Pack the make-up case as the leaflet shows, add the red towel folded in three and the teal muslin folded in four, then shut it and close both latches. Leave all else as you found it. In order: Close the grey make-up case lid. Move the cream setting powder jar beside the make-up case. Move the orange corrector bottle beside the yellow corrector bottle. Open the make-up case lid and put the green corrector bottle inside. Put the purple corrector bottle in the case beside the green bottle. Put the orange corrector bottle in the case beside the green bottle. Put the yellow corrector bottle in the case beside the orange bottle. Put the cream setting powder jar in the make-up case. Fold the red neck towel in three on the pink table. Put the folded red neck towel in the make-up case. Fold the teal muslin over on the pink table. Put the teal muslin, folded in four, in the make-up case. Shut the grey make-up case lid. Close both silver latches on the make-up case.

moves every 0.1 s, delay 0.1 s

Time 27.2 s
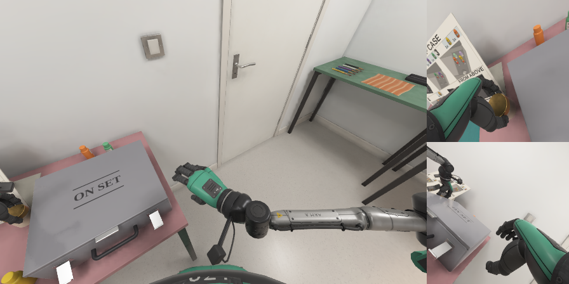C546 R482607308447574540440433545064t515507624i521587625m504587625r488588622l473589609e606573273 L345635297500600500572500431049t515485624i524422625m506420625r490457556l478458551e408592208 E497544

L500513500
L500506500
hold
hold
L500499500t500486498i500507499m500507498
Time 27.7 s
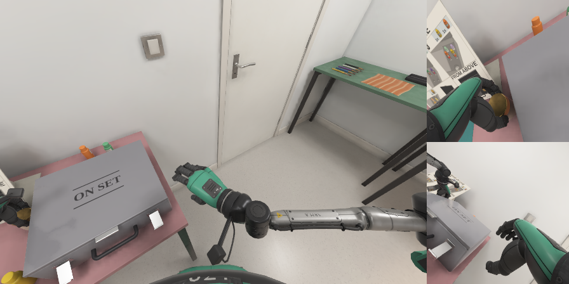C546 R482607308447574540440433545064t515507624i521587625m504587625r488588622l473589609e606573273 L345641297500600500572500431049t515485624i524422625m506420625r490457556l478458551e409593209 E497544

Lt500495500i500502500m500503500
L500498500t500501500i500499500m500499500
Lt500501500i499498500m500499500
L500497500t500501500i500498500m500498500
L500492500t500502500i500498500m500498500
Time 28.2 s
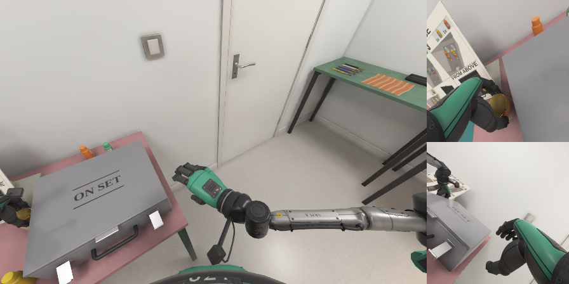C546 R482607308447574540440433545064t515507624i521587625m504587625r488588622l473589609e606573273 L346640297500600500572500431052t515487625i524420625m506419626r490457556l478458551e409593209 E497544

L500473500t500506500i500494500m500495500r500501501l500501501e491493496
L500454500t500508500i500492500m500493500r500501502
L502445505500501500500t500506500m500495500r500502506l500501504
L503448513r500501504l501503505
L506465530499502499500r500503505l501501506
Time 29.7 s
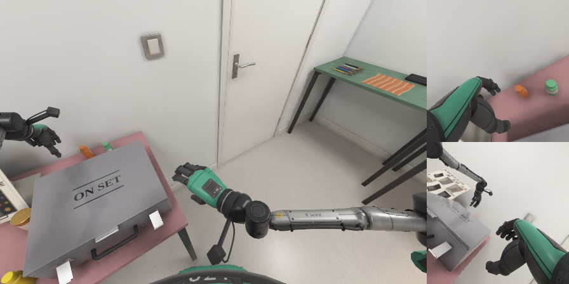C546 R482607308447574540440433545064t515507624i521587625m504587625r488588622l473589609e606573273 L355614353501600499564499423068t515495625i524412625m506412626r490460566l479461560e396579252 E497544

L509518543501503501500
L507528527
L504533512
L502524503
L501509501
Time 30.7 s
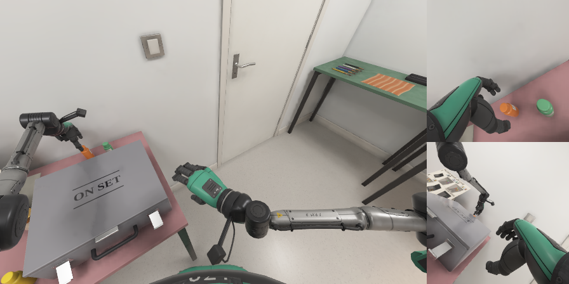C546 R482607308447574540441433545064t515507624i521587625m504587625r488588622l473589609e606573273 L358627369500600500561500421068t515495625i524412625m506412626r490460566l479461560e405573271 E497544

L499515500
L500518500t500496500i500505500m500505500
L500515500t500496500i500505500m500505500
L500510500i500505500m500505500
Lt500496500i500505500m500505500
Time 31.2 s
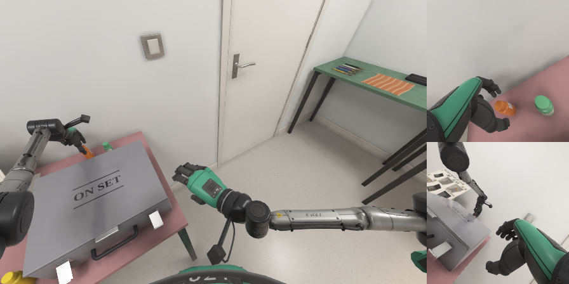C546 R482607308447574540440433545064t515507624i521587625m504587625r488588622l473589609e606573273 L357634369500600500561500421056t515490625i524419625m506419626r490460566l479461560e406573273 E497544

Lt500496500i500505500m500506500
Lt500496500i500505500m500506500
Lt500496500i500505500m500506500
Lt500496500i500505500m500506500
Lt500496500i500505500m500506500
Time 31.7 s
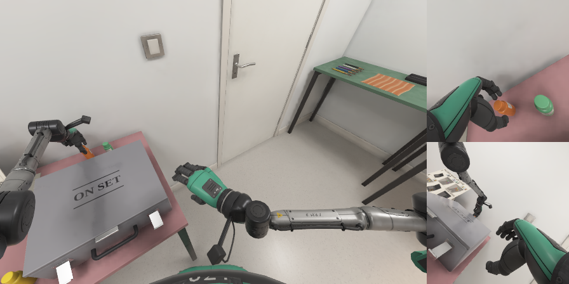C546 R482607308447574540440433545064t515507624i521587625m504587625r488588622l473589609e606573273 L357634369500600500561500421042t515484625i524426625m506428626r490460566l479461560e407573273 E497544

Lt500495500i500505500m500506500
Lt500495500i500505500m500506500
Lt500495500i500505500m500506500
Lt499495500i500506500m500506500
Lt499494500i500506500m500506500
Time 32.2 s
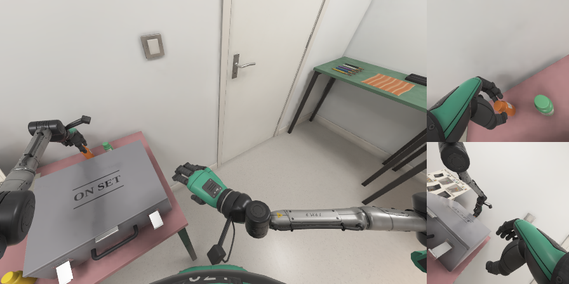C546 R482607308447574540440433545064t515507624i521587625m504587625r488588622l473589609e606573273 L357634369500600500561500421027t516478625i524434626m506437626r490460566l479461560e407573273 E497544

Lt500494500i500506500m500506500
Lt500497500i500506500m500501500
Lt500499500i500506500m500501499
Li500506500
Li500506500
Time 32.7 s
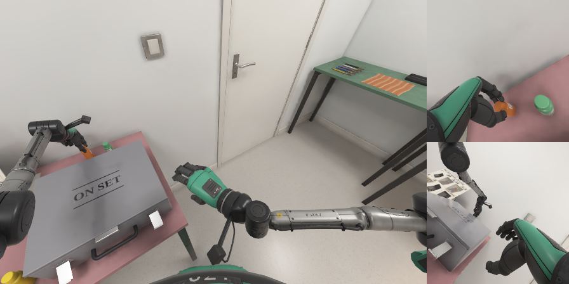C546 R482607308447574540440433545064t515507624i521587625m504587625r488588622l473589609e606573273 L357634369500600500561500421018t515475625i524443626m506439626r490460566l479461560e407573273 E497544

Lt500491498i499502499m500504498
Lt501484496i498504497m500507497r500500498l500500498
Lt502483496i498504497r500500497l501500497
Li499506497m499508497
Lr500500497l501500497
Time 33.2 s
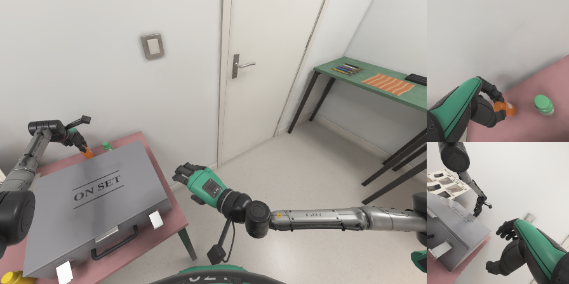C546 R482607308447574540440433545064t515507624i521587625m504587625r488588622l473589609e606573273 L357634369500600500561500421016t515473625i524444625m507440626r490460563l479461558e407573273 E497544

Lt501485496r500500497
L500499500l500500497
L500494500r500500497
L500485500t501484496l500500498
L500468499i498507498m500509496r500499497l500499498
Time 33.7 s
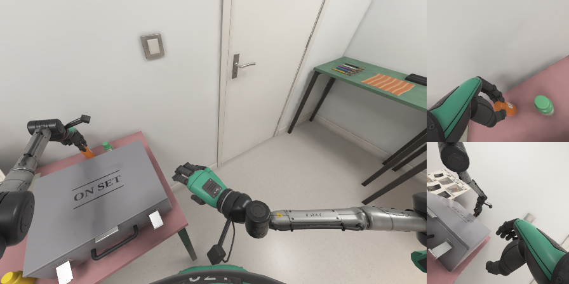C546 R482607308447574540440433545064t515507624i521587625m504587625r488588622l473589609e606573273 L357633369500600500561500421015t515472625i524444625m506440626r491460559l479461554e406573273 E497544

L500452499
L499443499t501482495m500510496
L500445496i498508497r499499499l500499499
L500456482500502500500t501481494
L501471465500504500500r499499499l500499499
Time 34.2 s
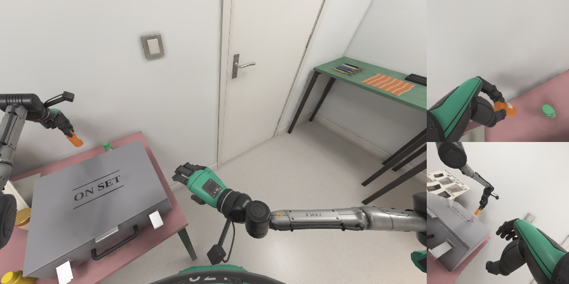C546 R482607308447574540441433545064t515507624i521587625m504587625r488588622l473589609e606573273 L357608368500600500561500421015t515472625i524444625m507440626r490459557l479460552e402572270 E497544

L501486451500505499500
L501495445500505499500
L501500443499505500500m499511495r500498499l500499499
L502501444499505500500
L502500444499505499500
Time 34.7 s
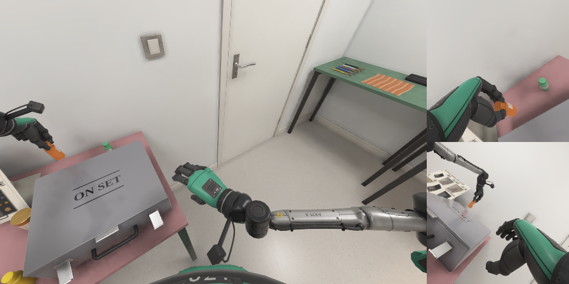C546 R482607308447574540440433545064t515507624i521587625m504587625r488588622l473589609e607573273 L358603342499600501554501416015t515472625i524444625m507440626r490457556l478458551e394579246 E497544

L501500444499505499500
L500501443499505500500
L500501443499504500500
L500501443499504500500
L500501443499505499500
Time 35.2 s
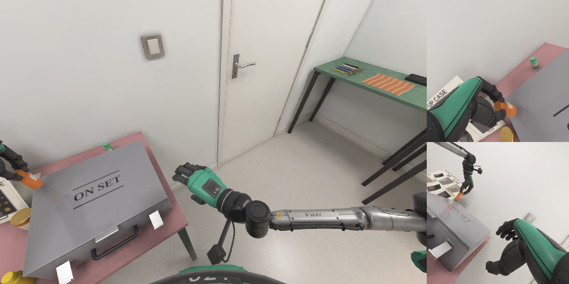C546 R482607308447574540440433545064t515507624i521587625m504587625r488588622l473589609e606573273 L359602312499600501547501412015t515472625i524444625m506440626r490457555l478458550e397585219 E497544

L500501443499505499500
L500502443499505500500
L500505445499504500500
L500509449499504500500
L500520462
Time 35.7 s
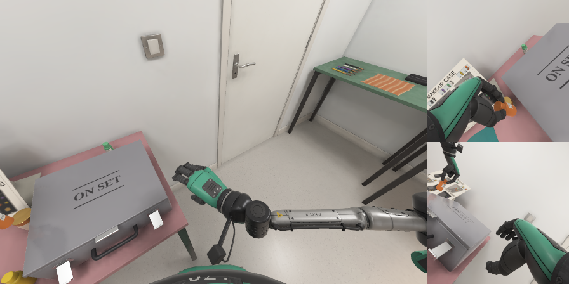C546 R482607308447574540440433545064t515507624i521587625m504587625r488588622l473589609e606573273 L360603283500600501539501408015t515472625i524444625m506440626r490457555l478458550e409589199 E497544

L500531478500502499500
L499536491t500482495
L499537497499500500500
L499536500
L500535500
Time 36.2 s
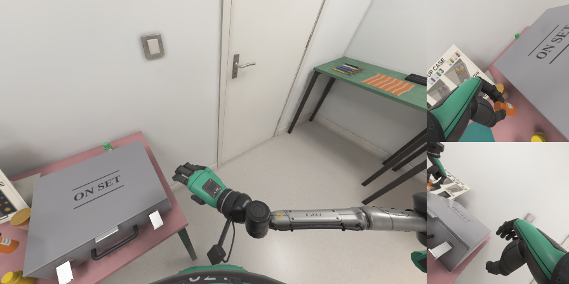C546 R482607308447574540440433545064t515507624i521587625m504587625r488588622l473589609e606573273 L360620275500600500537500407015t515472625i524444625m506440626r490457555l478458550e421592192 E497544

L500530500
L500524500
L500518500
L500513500
L500506500
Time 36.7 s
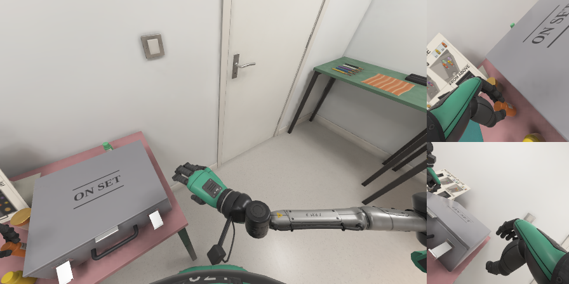C546 R482607308447574540440433545064t515507624i521587625m504587625r488588622l473589609e606573273 L360634275500600500537500407015t515472625i524444625m506440626r490457555l478458550e425594193 E497544

hold
hold
hold
Lt500486497i499506498m500508497
L500499500t500495499i500502499m500503499
Lt500501500i500499500m500499500
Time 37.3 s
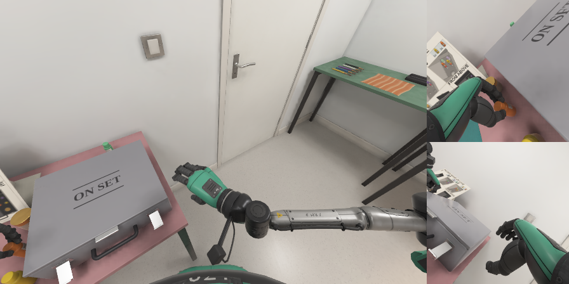C546 R482607308447574540440433545064t515507624i521587625m504587625r488588622l473589609e606573273 L360635275500600500537500407015t515472625i524445625m507440626r490457555l478458550e425594193 E497544

Lt500501500i500498500m500499500
L500498500t500501500i499498500m500498500
L500492500t500502500i500498500m500498500
L500473500t500505499i500493500m500493499r500501501l500501501
L501456502t500509499i500485500m500489499r500501502l501503503
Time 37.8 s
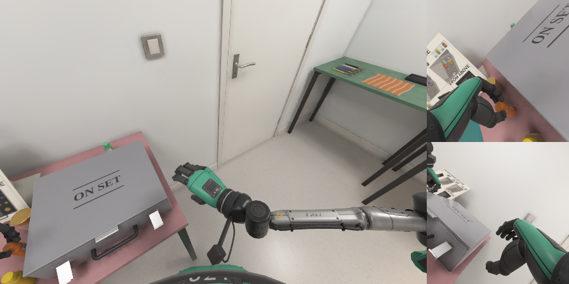C546 R482607308447574540440433545064t515507624i521587625m504587625r488588622l473589609e606573273 L360632275500600500537500407021t515475625i524441625m507437626r490457556l478458550e425594192 E497544

L504454515t500511499i499484500m500487499r500502506l500501504
L507463531500501500500t500507500i500487500r500501504l501502504
L510479544500502499500t500502500r500501507l501501505
L511493552500502499500i500497500r500501505l501501504
L512499555500502500500r500501504l500500504
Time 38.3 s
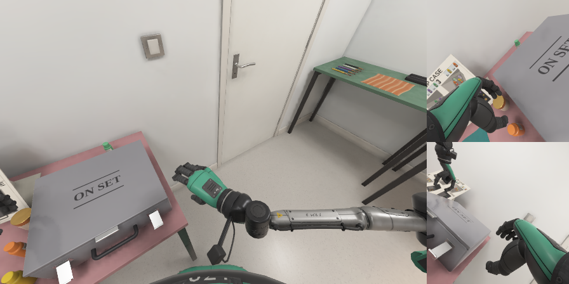C546 R482607308447574540441433545064t515507624i521587625m504587625r488588622l473589609e606573273 L363614289500600500535500406047t514485624i524423626m507423625r490459563l479461557e414592198 E497544

L512499556501502500500l500500502
L513499555501502500500r500500501
L513500555501502500500
L512500556501502500500
L512500556501502500500
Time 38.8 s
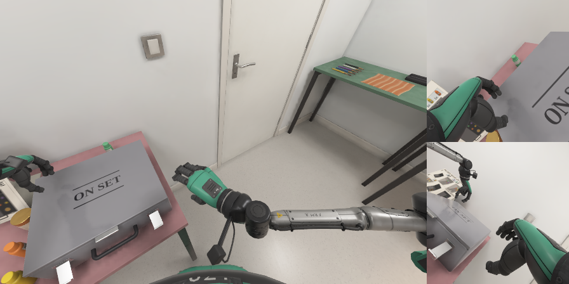C546 R482607308447574540440433545064t515507624i521587625m504587625r488588622l473589609e606573273 L369614318500600500532499405047t514484624i524423626m507423625r490460566l478461559e403591218 E497544

L512499556501502500500
L513500556501502500500
L513500556501502500500
L512500556501502500500
L513499556501502500500
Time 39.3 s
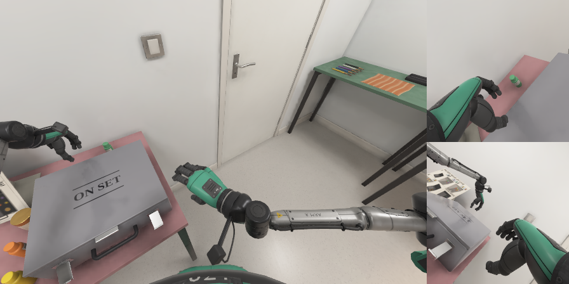C546 R482607308447574540440433545064t515507624i521587625m504587625r488588622l473589609e606573273 L375614348501600499529499404047t514484624i524423626m507423625r490460566l478461559e400587243 E497544

L513501555501502500500
L512507552501502500500
L511515545502502500500
L508526529
L505532514
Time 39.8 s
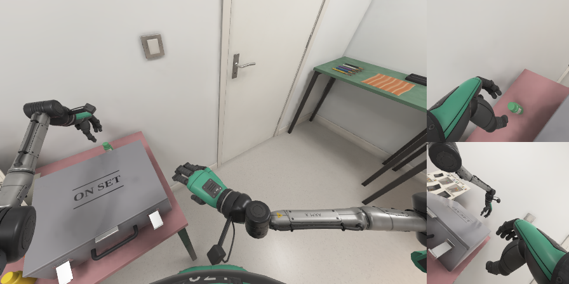C546 R482607308447574540441433545064t515507624i521587625m504587625r488588622l473589609e606573273 L380618373501600500525499403047t514484624i524423626m507423625r490460566l478461559e407579268 E497544

L502523504
hold
L501501500
hold
hold
